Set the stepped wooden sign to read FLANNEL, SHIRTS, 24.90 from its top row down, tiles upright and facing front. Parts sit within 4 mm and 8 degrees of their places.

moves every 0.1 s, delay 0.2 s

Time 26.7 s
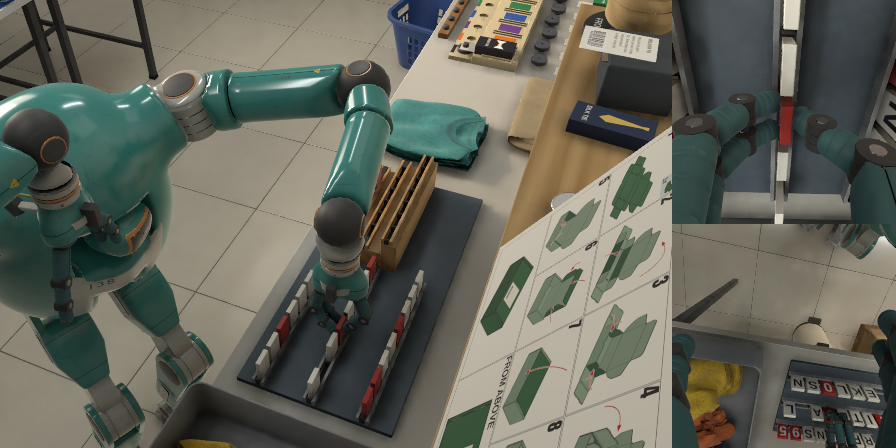C545 R414679408500600501514499599126t500425646i512574647m488574647e365639353 L502728422500600500592500462004t500512645i512491646m488491646e513661496

L500471500
L500462502
L502462513501500501500
L504468526
L507477540
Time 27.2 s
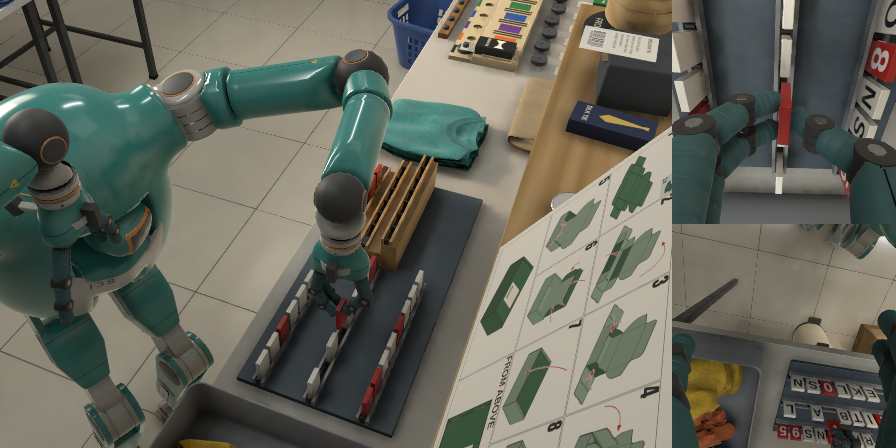C545 R414679408500600501514499599126t500425646i512574647m488574647e365639353 L502714423500600500592500461003t500511645i512491646m488491646e512657497

L508484549e497491549
L509490553
L509494554501500501500
L509498554
L509500555501500501500
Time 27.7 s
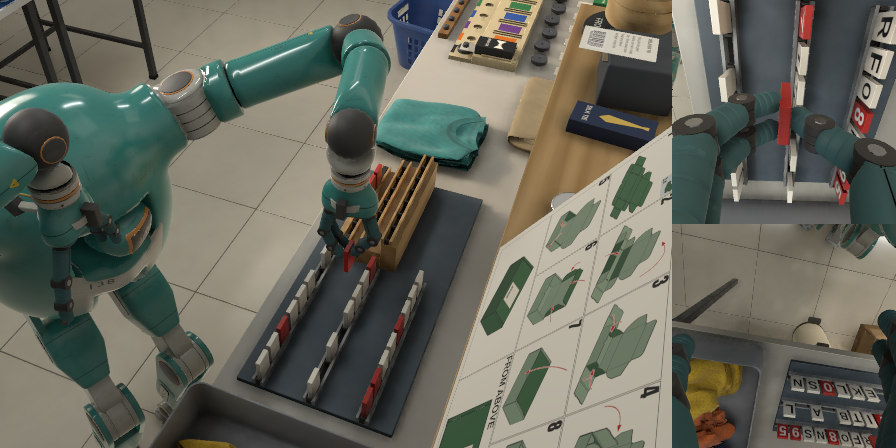C545 R414679408500600501514499599126t500425646i512574647m488574647e365639353 L506704447499600500592501461003t500511645i512491646m488491646e510652518

L509501555
L509501555500500501500
L509501555
L509501554501500501500
L509501551
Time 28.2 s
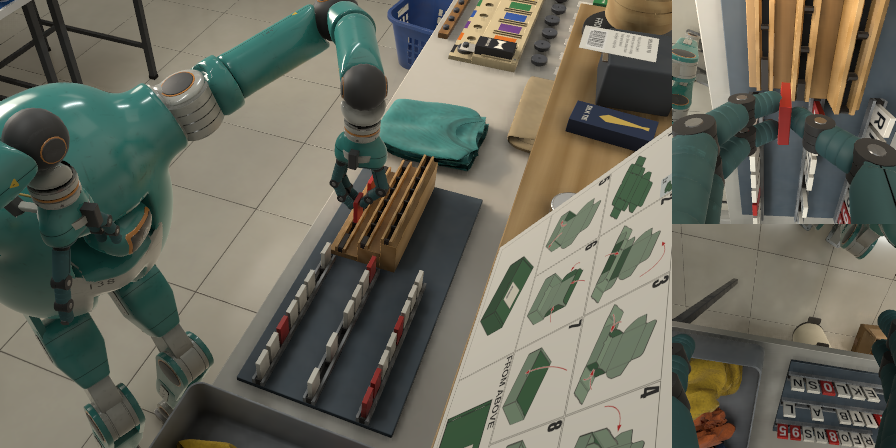C545 R414679408500600501514499599126t500425646i512574647m488574647e365639353 L511704477498600500592502461003t500511645i512491646m488491646e501654547

L508501547501500501500
L506501535e480506522
L504501521
L502500509
L501500503
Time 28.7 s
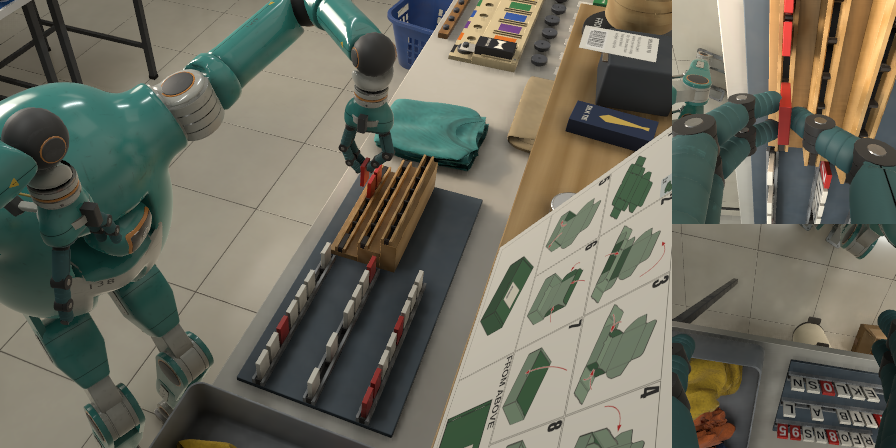C545 R414679408500600501514499599126t500425646i512574647m488574647e365639353 L515705500497600501592503461003t500511645i512491646m488491646e486657566

hold
hold
L500509500
L500519500
L500525500
L500526500
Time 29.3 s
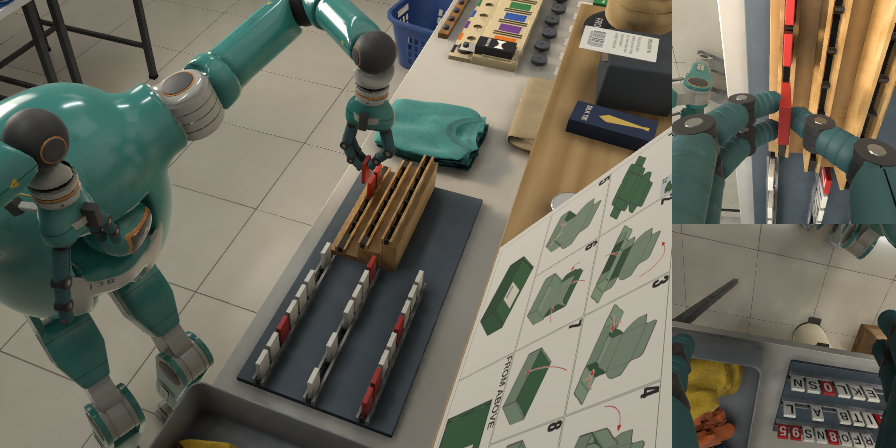C545 R414679408500600501514499599126t500425646i512574647m488574647e365639353 L515706501497600501592503461003t500511645i512491646m488491646e484657567

L500525500
L500522500
L500517500
L500512500
L500510500
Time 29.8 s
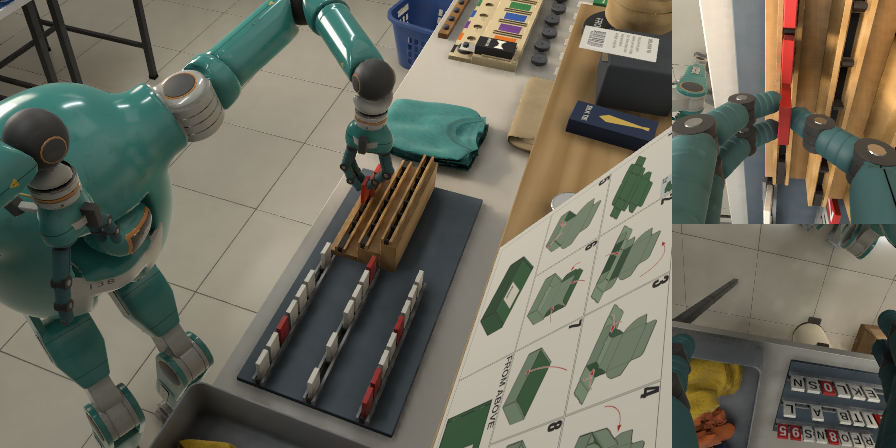C545 R414679408500600501514499599126t500425646i512574647m488574647e365639353 L515719502497600502592504462003t500511645i512491646m488491646e484657568

L500509500
L500506500
hold
hold
Lt500489496i500509497m500508497
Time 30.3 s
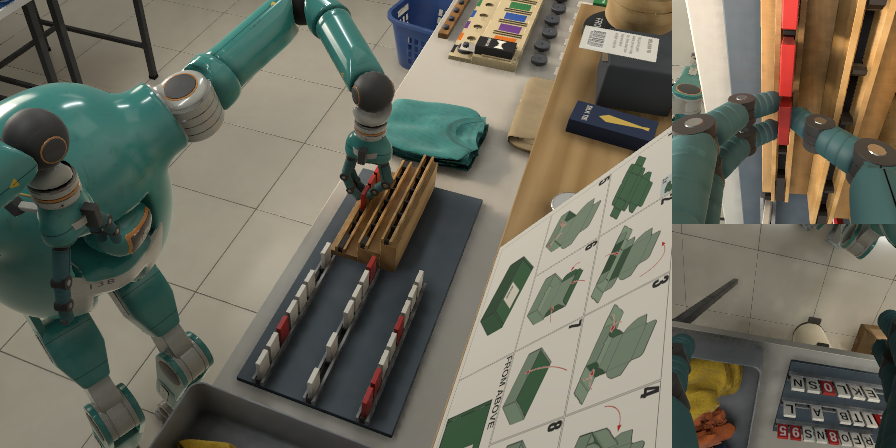C545 R414679408500600501514499599126t500425646i512574647m488574647e365639353 L515724501497600501592503462003t500511645i512491646m488491646e484657567

L500499500t500496499i500503499m500503499
Lt500501500i500499500m500499500
Lt500502500i500498500m500498500
L500499500t500503499i500497499m500497499
L500497500t500504500i500496500m500496500
L500491499t500506500i500494500m500494500
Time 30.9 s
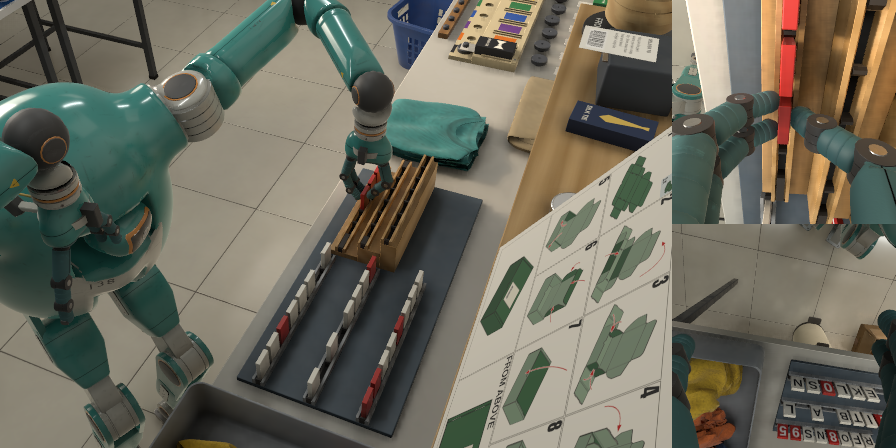C545 R414679408500600501514499599126t500425646i512574647m488574647e365639353 L515724501497600501592503462006t500513645i512489647m488489647e484657567

L500485496
L500478485i500496500m500496500
L500474472
L500478458
L500484449500500499500
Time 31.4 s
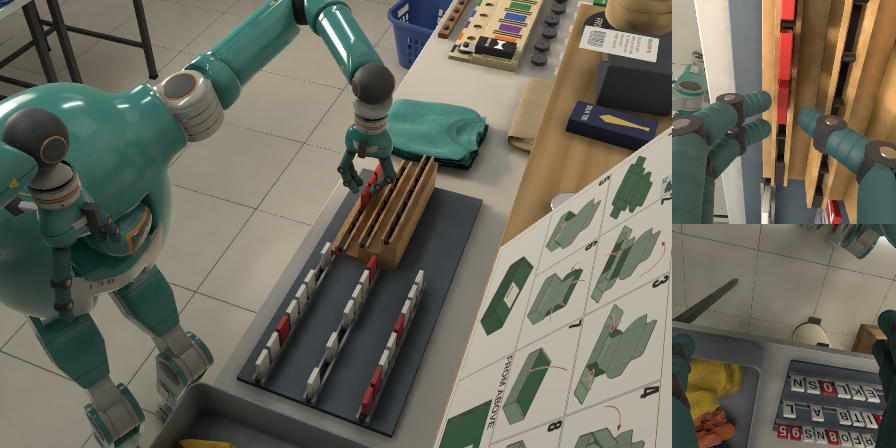C545 R414679408500600501514499599126t500425646i512574647m488574647e365639353 L515718499497600501592503462019t500519645i512483646m488483646e486656566

L500490445
L500494444
L500497444e525495450
L500497444499500499500
L500498444
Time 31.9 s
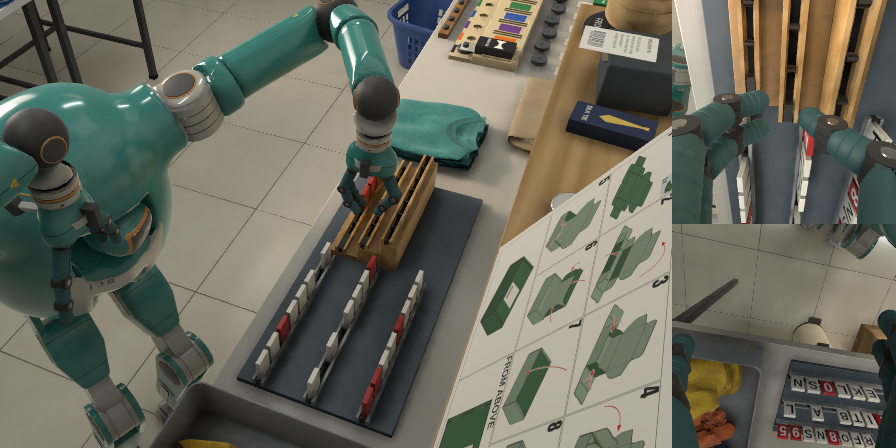C545 R414679408500600501514499599126t500425646i512574647m488574647e365639353 L515710473498600501592503462020t500519645i512482646m488482646e502656545

L500502444
L500506444
L500509444499500499500
L500511445
L500511446
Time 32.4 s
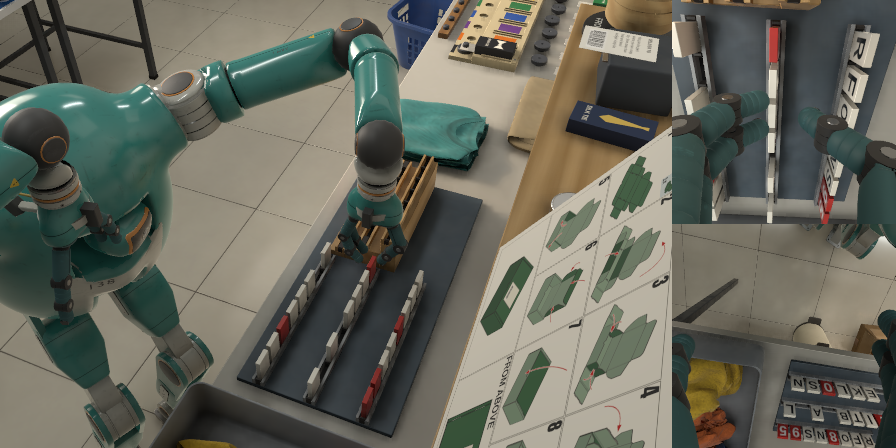C545 R414679408500600501514499599126t500425646i512574647m488574647e366639353 L515710442498600501592502462020t500519645i512482646m488482646e511654516

L500511446500500499500
L501512445500500498500
L501511448499500498500
L500510453
L500507466
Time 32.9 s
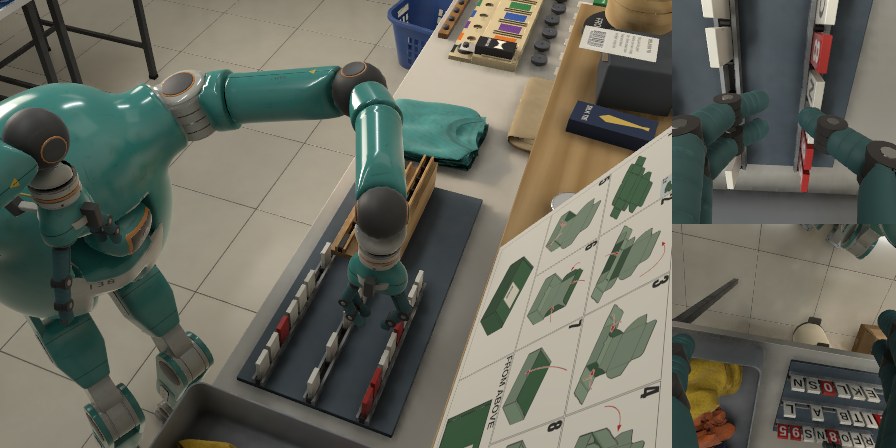C545 R414679408500600501514499599126t500425646i512574647m488574647e366639353 L516717413499600501592502462020t500519645i512482646m488482646e510659487

L500505478499500499500
L501502490
hold
L500500500
hold
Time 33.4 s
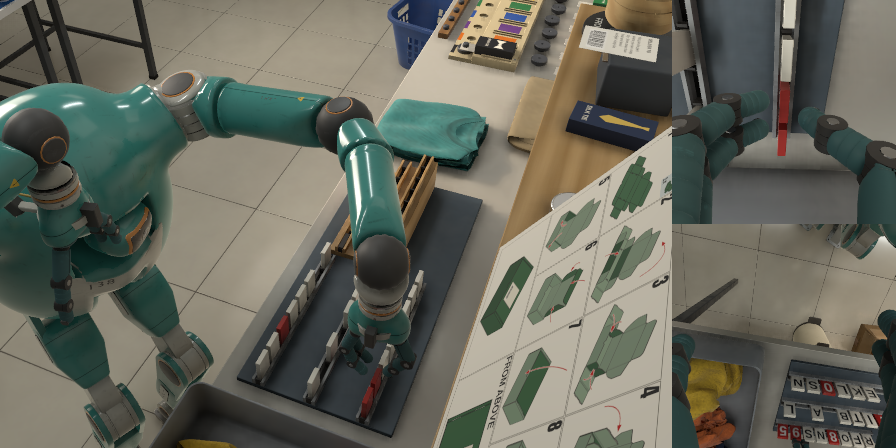C545 R414679408500600501514499599126t500425646i512574647m488574647e366639353 L516720396500600500592500462020t500519645i512482646m488482646e504662470

L500501500t500497500i500504500m500503500
L499508500t500496500m500504500e500499501
L499516500i500504500m500504500
L499517500t500496500i500505500m500504500
L500514500t500496500m500504500
L500508500i500505500m500504500
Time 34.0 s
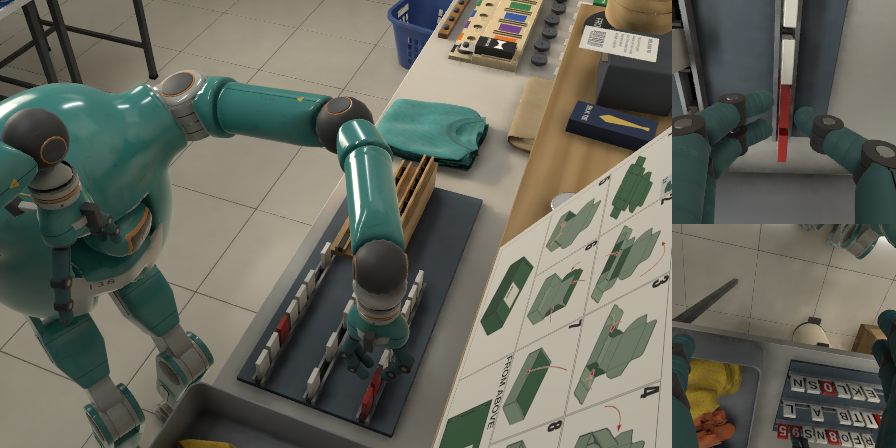C545 R414679408500600501514499599126t500425646i512574647m488574647e365639353 L515724396500600500592500462014t500516645i512485646m488485646e505663470

Lt500496500i500505500m500504500
Lt500499500i500505500m500504500
Lt500501500i500499500m500505500
Lt500495498i500504498m500503498
L500499500t500488495i500508496m500507497
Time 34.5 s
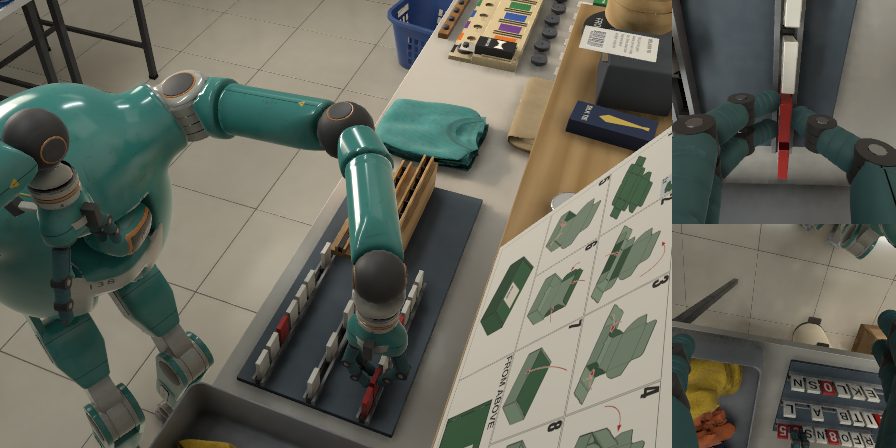C545 R414679408500600501514499599126t500425646i512574647m488574647e365639353 L515728396500600500592500462005t500512645i512490647m488489647e505665470

L500494500t500483492i500512495m500509495
L500486500i500512495m500510495
L500473500m500511495
L500464502t500486494
L500463510
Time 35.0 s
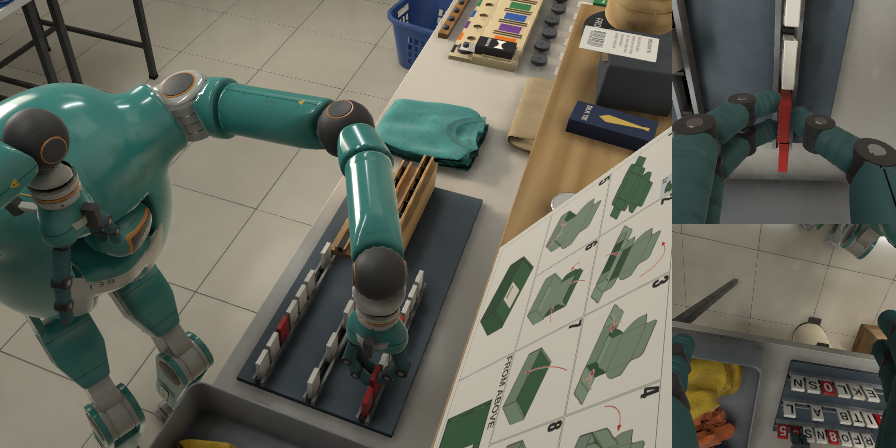C545 R414679408500600501514499599126t500425646i512574647m488574647e365639353 L515725396500600500592500462003t500510644i512491646m488491646e505663470

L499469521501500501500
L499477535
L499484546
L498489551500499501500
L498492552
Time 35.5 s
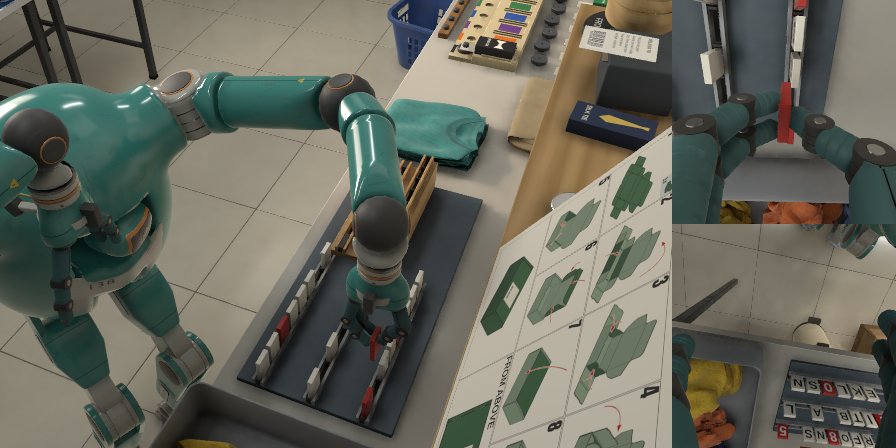C545 R414679408500600501514499599126t500425646i512574647m488574647e365639353 L515708405499600500592501462003t500510645i512491646m488491646e506655479

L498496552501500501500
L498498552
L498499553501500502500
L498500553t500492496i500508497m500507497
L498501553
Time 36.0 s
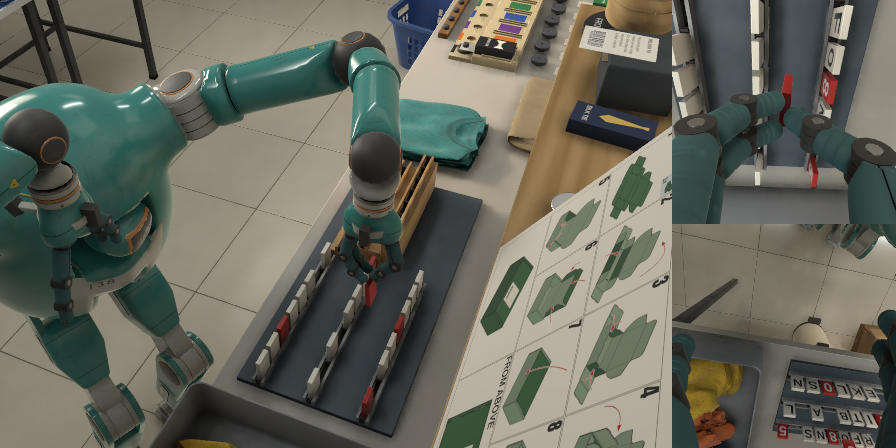C545 R414679408500600501514499599126t500425646i512574647m488574647e365639353 L514704433499600500593501462000t500504642i512496644m488496644e511653507

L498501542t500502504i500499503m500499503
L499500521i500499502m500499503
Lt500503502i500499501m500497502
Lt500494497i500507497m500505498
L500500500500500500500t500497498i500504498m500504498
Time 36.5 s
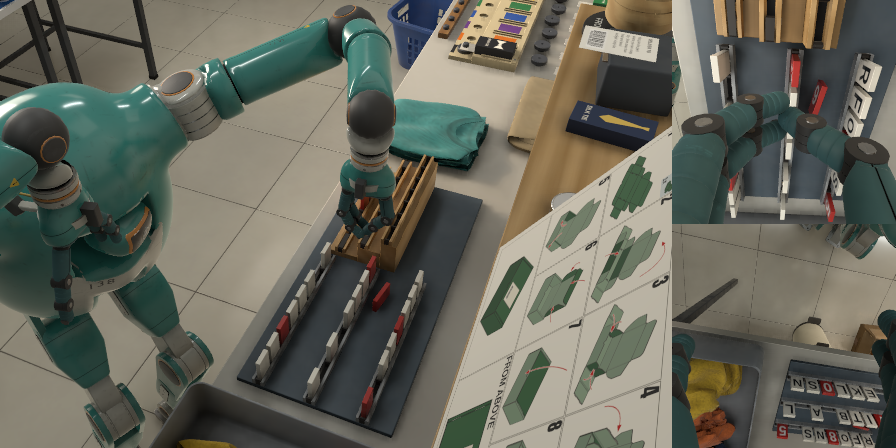C545 R414679408500600501514499599126t500425646i512574647m488574647e365639353 L513704456498600500593502462000t500505645i512495647m488495646e508653529

L500500501500498500500t500499500i500501500m500501500
L501500499499491500500t500510501i500490501m500490501
L502500497499485500500t500521502i500475502m500479502
L502500497499482500500t500531501i500471501m500475501
L502500497500482500500t500525500i500476500m500476500
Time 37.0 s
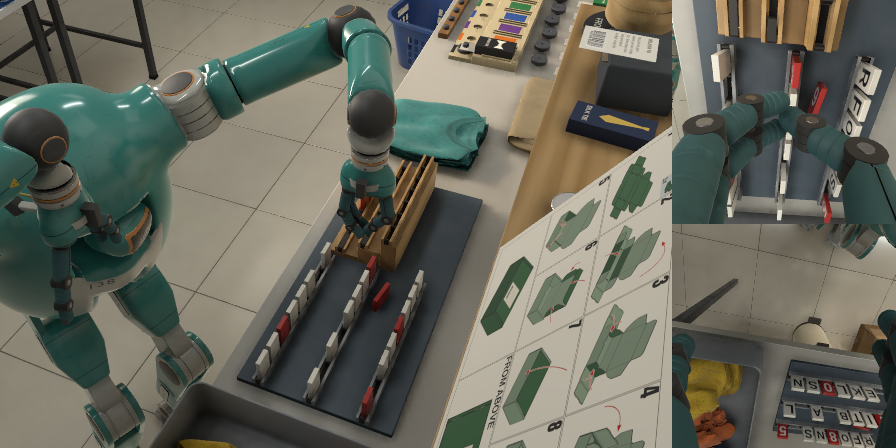C545 R414679408500600501514499599126t500425646i512574647m488574647e365639353 L513704455498600500594502467000t500506645i512495646m488494646e508653529

L502500497500482500500i500486499m500484499
L502500497499483500500i500493499
L502500497499483500500
L502500497499482500500
L503500495499482500500
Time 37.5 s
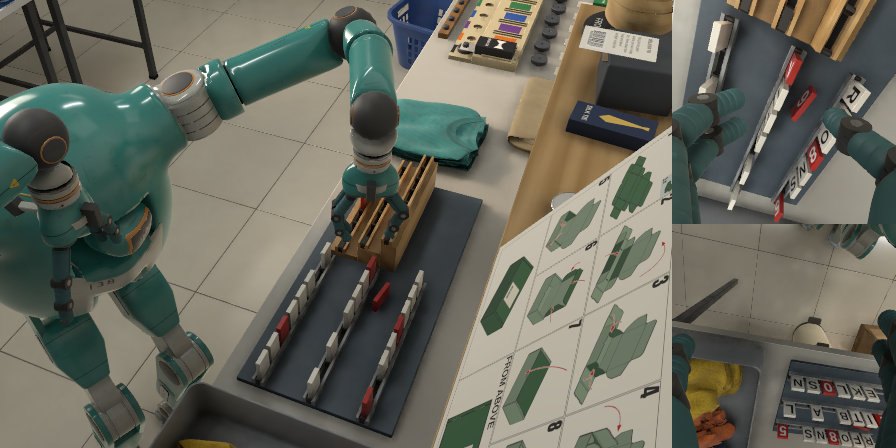C545 R414679408500600501514499599126t500425646i512574647m488574647e365639353 L514704454498600499600502499056t500538646i512464647m488464647e508653528

L505500493499482500500
L506501492499483500500
L505501492499483500500
L505500493499482500500e500496494
L505500493499482500500
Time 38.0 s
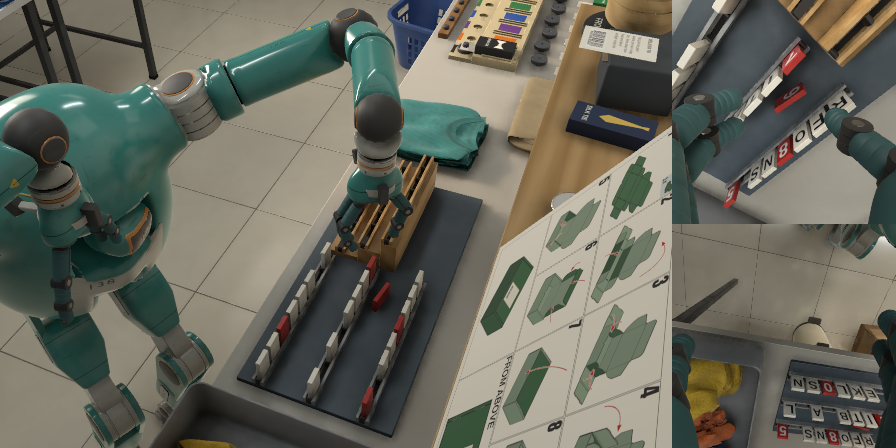C545 R414679408500600501514499599126t500425646i512574647m488574647e365639353 L516704451499600497595502532058t500538646i512463647m488463647e509654526

L505499492499483500500
L505501492500483500500
L504503494500482499500
L503505496499482499500
L502505496499483500500
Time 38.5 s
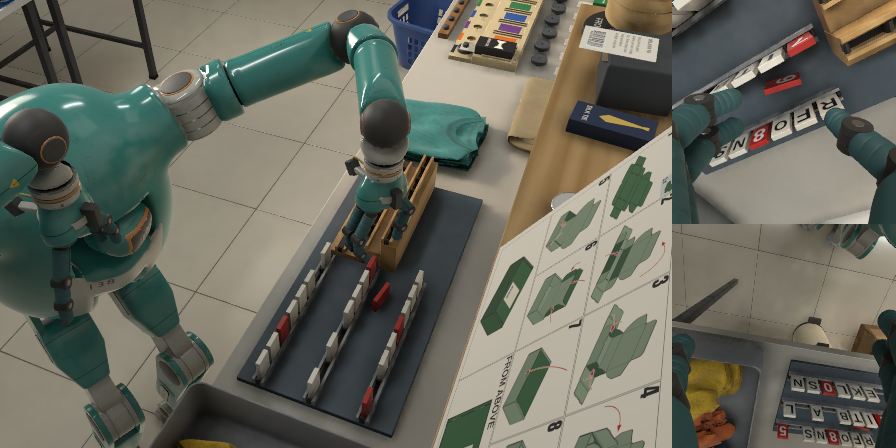C545 R414679408500600501514499599126t500425646i512574647m488574647e366639353 L519704446500600496579502561058t500538646i512463647m488463647e509653523

L503505496499483500500
L503506495499482499500
L503506496499482499500
L502505496499483500500
L502509496500485500500
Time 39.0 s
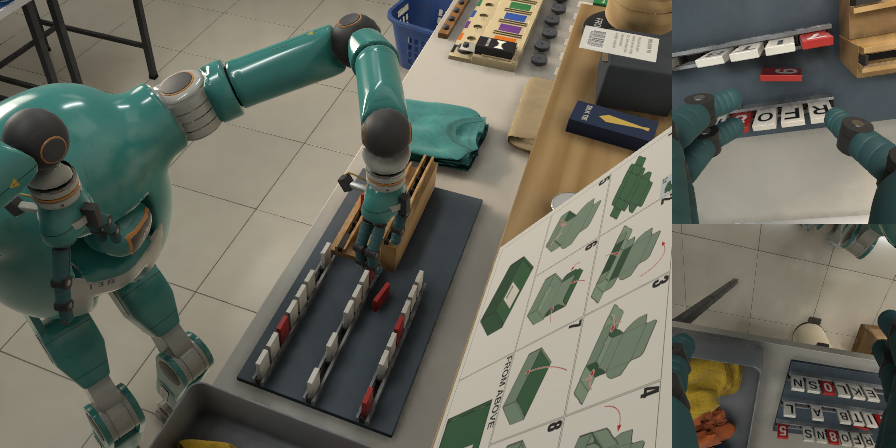C545 R414679408500600501514499599126t500425646i512574647m488574647e366639353 L520707444503600495555502584058t500538646i512463647m488463647e510653521

L501521498500491500500
L501529499e502506499
L500525500e501503499
L500515500e501503500
L500507500
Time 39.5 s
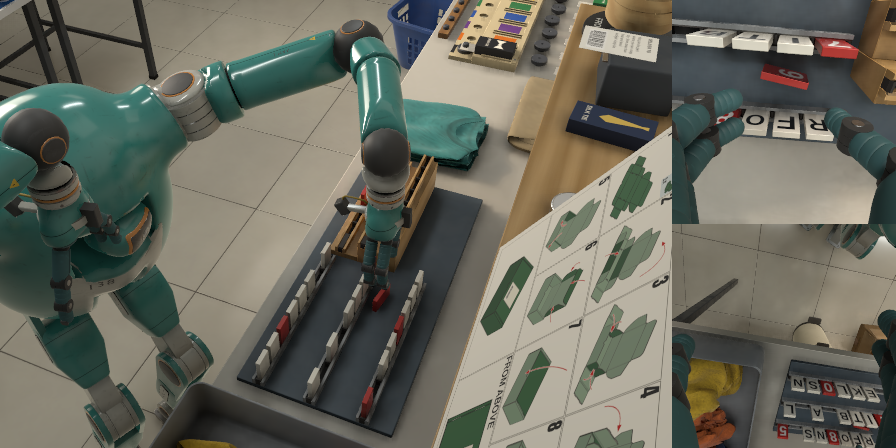C545 R414679408500600501514499599126t500425646i512574647m488574647e365639353 L521716443504600496536503593058t500538646i512463647m488463647e511655519

hold
hold
hold
L500503500
L500508500500501499500
L500514499
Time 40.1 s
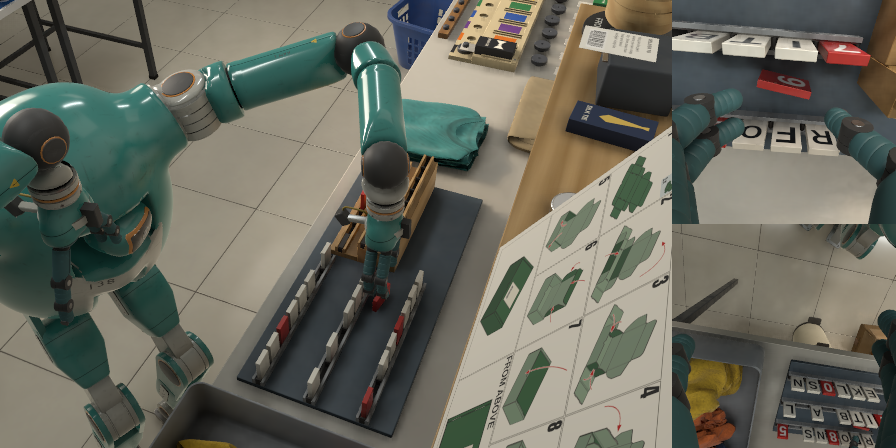C545 R414679408500600501514499599126t500425646i512574647m488574647e365639353 L521720442504600496536503593058t500538646i512463647m488463647e511656519

L500517499500501499500
L500516499
L500511500
L500509500499500500500
L501510500
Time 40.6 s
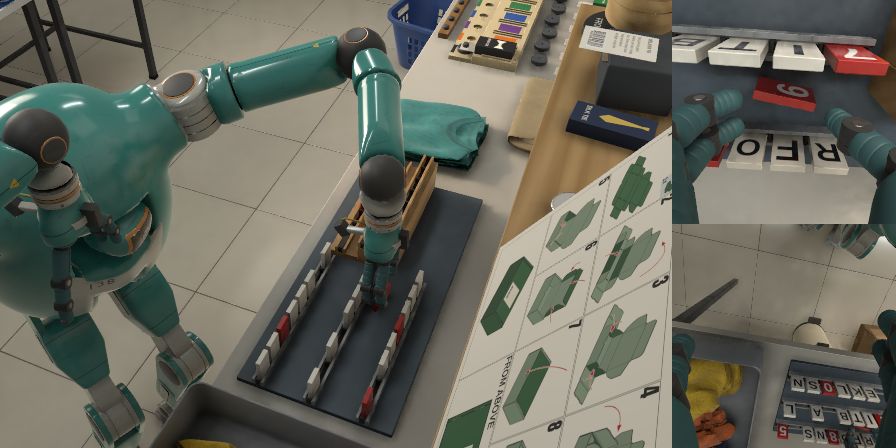C545 R414679408500600501514499599126t500425646i512574647m488574647e365639353 L521727442505600495537502593058t500538646i512463647m488463647e512659519

L501509500
L501507499
L500506499
L500505500
L500504500
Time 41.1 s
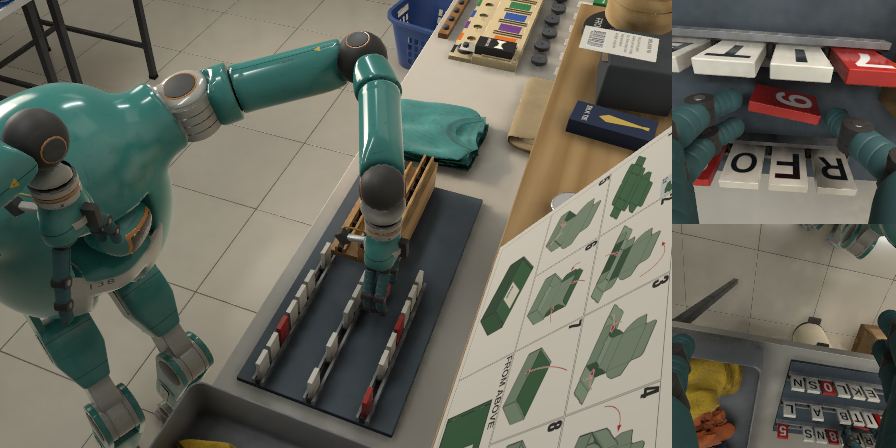C545 R414679408500600501514499599126t500425646i512574647m488574647e365639353 L522731442505600495537503593058t500538646i512463647m488463647e512660519

L500503500
L500502500
hold
hold
hold
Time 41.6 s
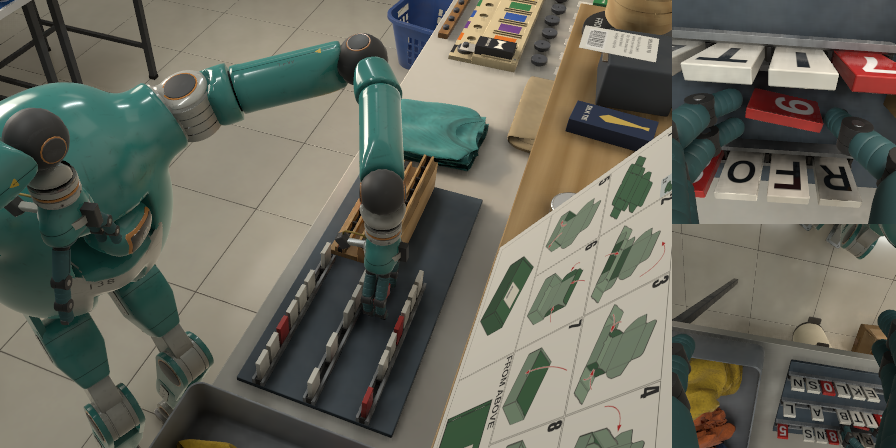C545 R414679408500600501514499599126t500425646i512574647m488574647e365639353 L522733442505600495537503593058t500538646i512463647m488463647e513661518

Lt500495500i500505500m500505500
hold
Lt500495500i500505500m500505500
Lt500495500i500505500m500505500
Lt500495500i500505500m500505500
Lt500496499i500503499m500503499
Lt500494499i500505499m500504499
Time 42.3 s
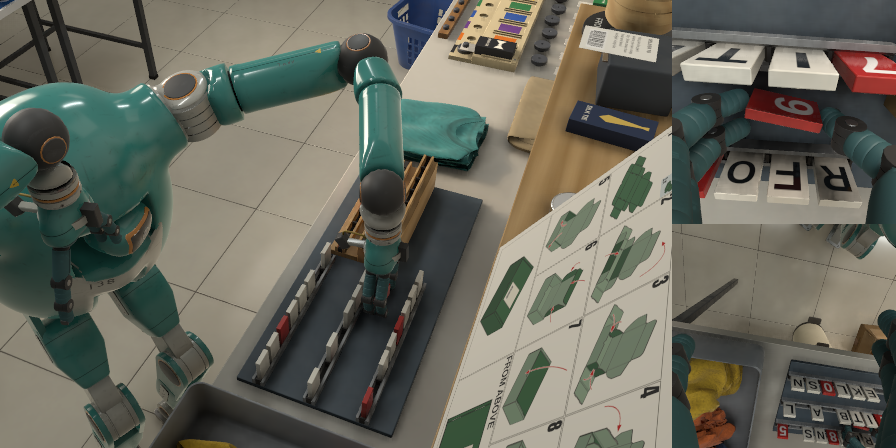C545 R414679408500600501514499599126t500425646i512574647m488574647e365639353 L522733442505600495537503593048t500533646i512468647m488468647e513661518

Lt500491498i500508498m500505499
Lt500492498
Lt500491498i500511498m500505499
hold
Li500512498
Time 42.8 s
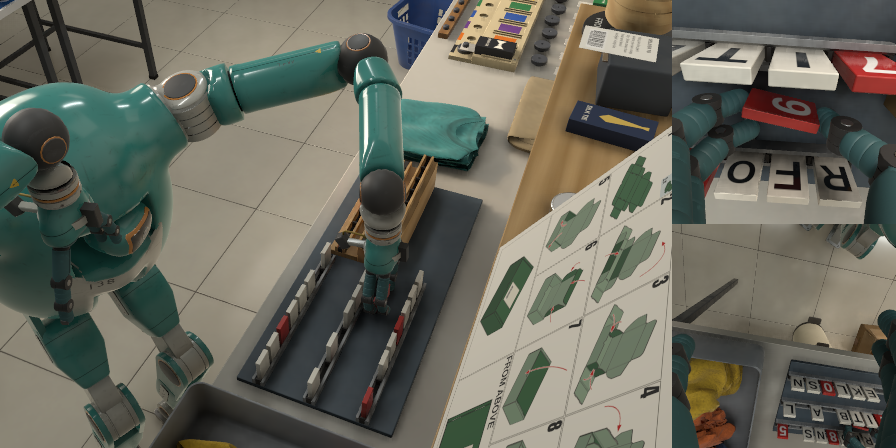C545 R414679408500600501514499599126t500425646i512574647m488574647e365639353 L522733442505600495537503593041t500529645i512468647m488475646e513661518

Li500511498
Lt500493498i500510498
Lm500499500
Lt500494499i500509499
hold
L500499500i500511498
L500497500
L500495500
L500493500
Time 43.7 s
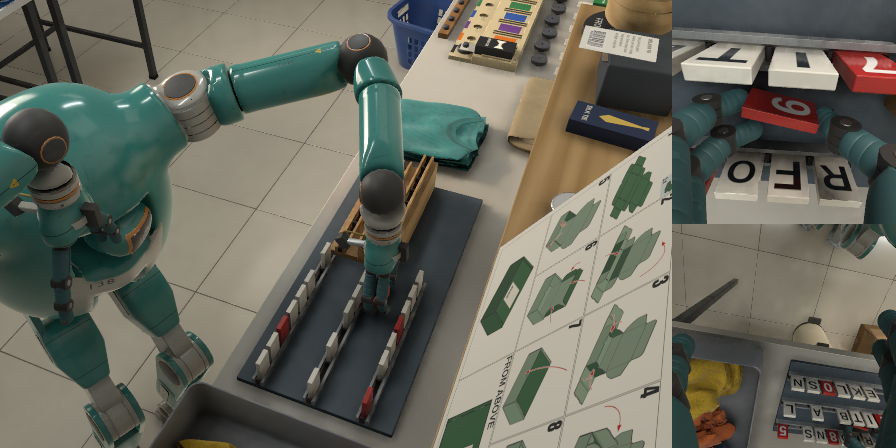C545 R414679408500600501514499599126t500425646i512574647m488574647e365639353 L522733442505600495537503593040t500529645i512468647m488477645e513661518

L500489500
L500485500
L500480500i500509498
L500475500
L500474500e497489500
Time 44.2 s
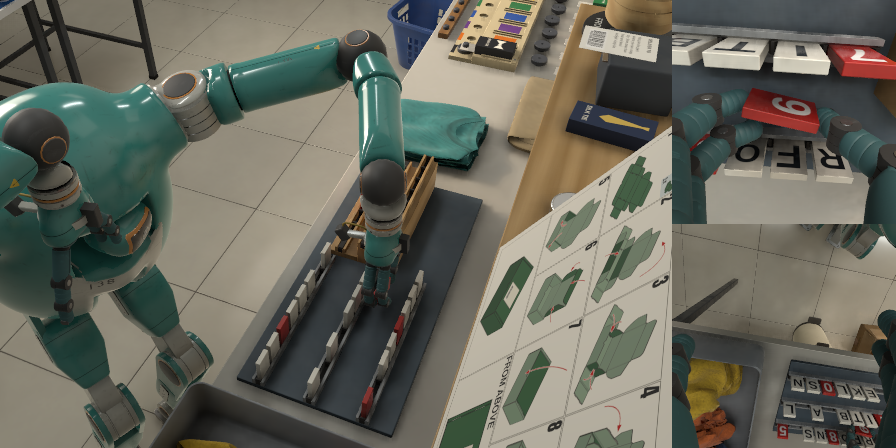C545 R414679408500600501514499599126t500425646i512574647m488574647e365639353 L522727442505600495537503593040t500530646i512468647m488477645e512659519

L500477500
L500483500
hold
hold
hold
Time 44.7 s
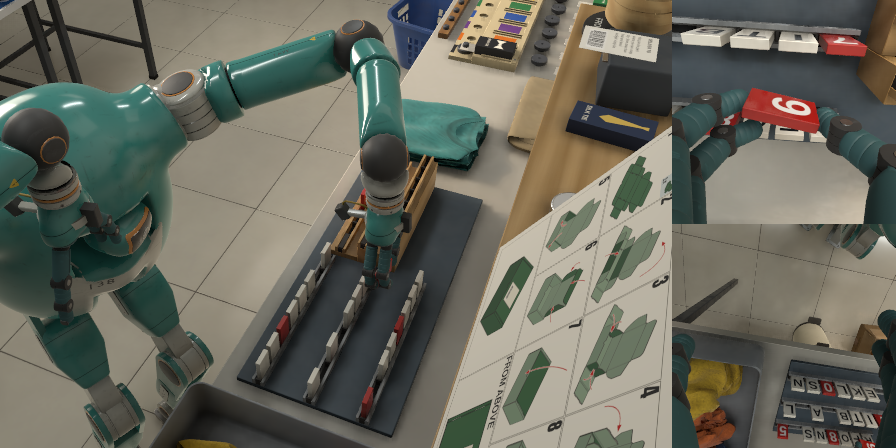C545 R414679408500600501514499599126t500425646i512574647m488574647e365639353 L522716442505600494538503593040t500530645i512468647m488477645e511655519

L500500500
L500499500
L500493500
L501486500
L502477502
L505472506
L514478515
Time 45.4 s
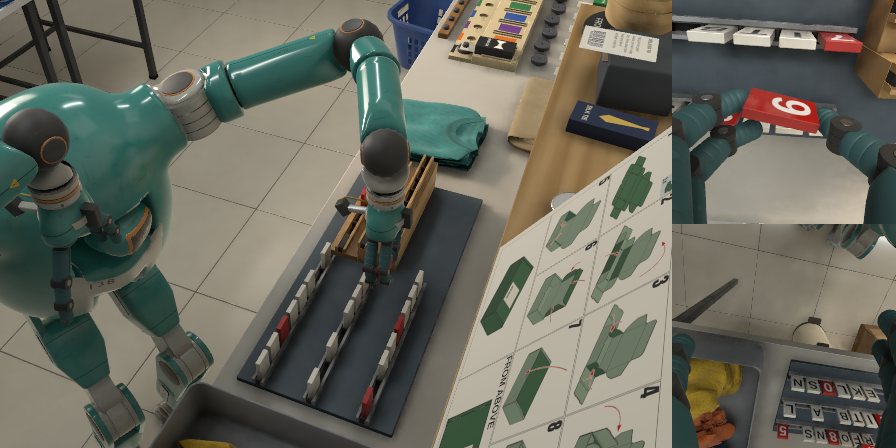C545 R414679408500600501514499599126t500425646i512574647m488574647e365639353 L522713442505600495538503593040t500530646i512468647m488477645e511654519

L522489525501501500500
L528496531
L529499533
L529501533
L529500532
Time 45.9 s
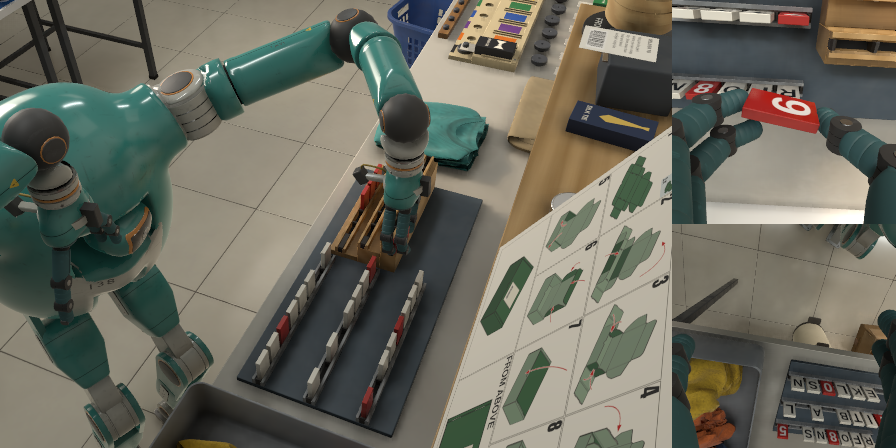C545 R414679408500600501514499599126t500425646i512574647m488574647e365639353 L530704451505600495539503592040t500530645i512468647m488477645e509653526

L530500533500501500500
L530500533
L529500533
L528501532501500500500
L526504530
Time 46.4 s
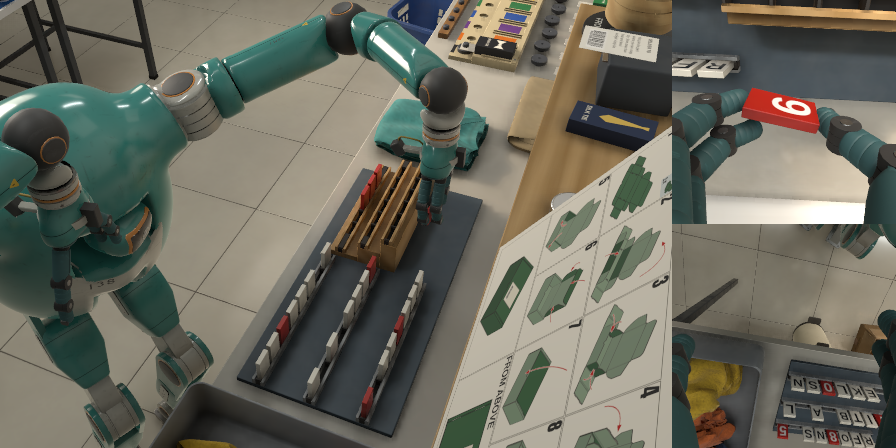C545 R414679408500600501514499599126t500425646i512574647m488574647e365639353 L546704469505600494539503592040t500530645i512468647m488477645e506655537

L523510526
L515523516e498500504
L507535507500501500500e499502503
L501539501
L500539501
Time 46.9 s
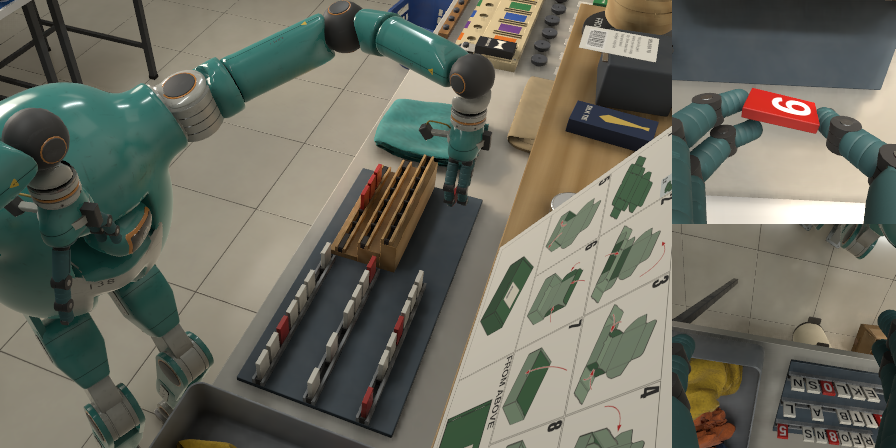C545 R414679408500600501514499599126t500425646i512574647m488574647e365639353 L559709483504600495539503592040t500530645i512468647m488477645e505656540

L500531500
L500520500
L500509499
hold
hold
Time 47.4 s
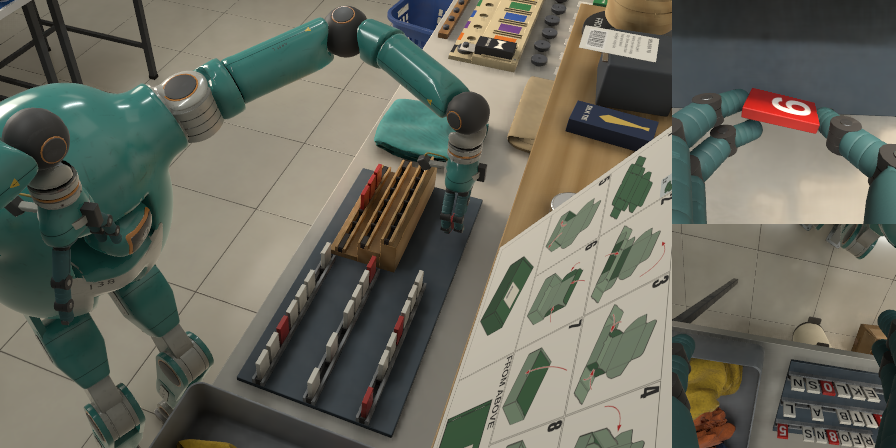C545 R414679408500600501514499599126t500425646i512574647m488574647e365639353 L559726484504600495540503592040t500530645i512468647m488477645e505659541

hold
L499504501
L499508501
L499510501
L500509500
L500506500
